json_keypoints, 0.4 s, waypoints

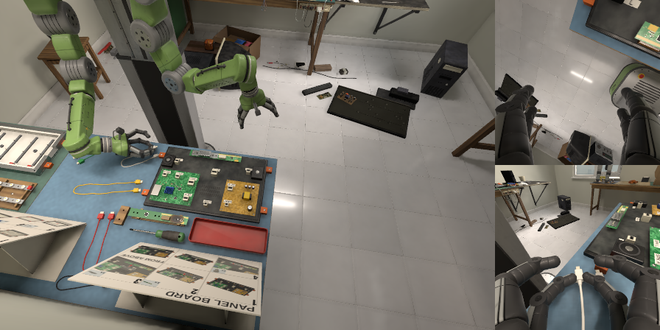R 257 89 39, -48 76 -43, 85 53 0, 44, tips 18 -30 130, 18 30 131, -18 14 146, -18 -9 143. L 126 524 141, -17 20 -96, 35 -90 -25, 126, tips 18 74 147, 18 -74 147, -18 -74 147, -18 74 147. Base. Camera 811 577 825, -55 -7 -83, -15 99 1
{"right": {"points": [314.2, -2.5, 90.9, 229.5, 71.9, 38.9, 283.6, 106.1, 39.0], "thumb": [18.4, -30.1, 130.4], "index": [18.4, 30.0, 130.8], "middle": [-18.4, 14.4, 145.9], "ring": [-18.4, -8.8, 142.8]}, "left": {"points": [146.7, 499.7, 256.4, 151.1, 457.7, 122.4, 100.7, 589.8, 159.0], "thumb": [18.4, 74.0, 146.6], "index": [18.4, -74.1, 146.5], "middle": [-18.4, -74.1, 146.5], "ring": [-18.4, 74.1, 146.5]}, "base": [0.0, 0.0, 0.000]}

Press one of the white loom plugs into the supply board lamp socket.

{"right": {"points": [328.9, 20.8, 167.9, 243.7, 74.9, 95.5, 292.6, 116.0, 96.8], "thumb": [18.4, -30.0, 130.4], "index": [18.4, 29.6, 130.2], "middle": [-18.4, -4.5, 136.9], "ring": [-18.4, 7.7, 134.4]}, "left": {"points": [146.5, 499.6, 256.4, 151.0, 457.6, 122.4, 100.5, 589.8, 159.0]}, "base": [0.0, 0.1, 0.000]}
